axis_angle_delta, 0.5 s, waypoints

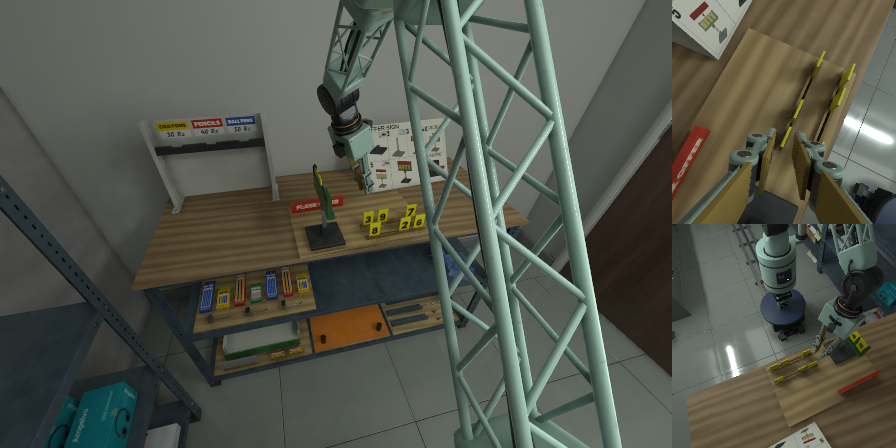R 865 -107 203, 12 -33 -94, -95 -33 -1, 24. Base. Camera 64 190 710, 76 -18 -63, -23 -97 0

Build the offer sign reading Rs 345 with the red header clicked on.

position: 0.2 -2.0 -7.7; rotation: 0.01 0.04 -1.00 17.1
base: 0.0 0.0 0.0
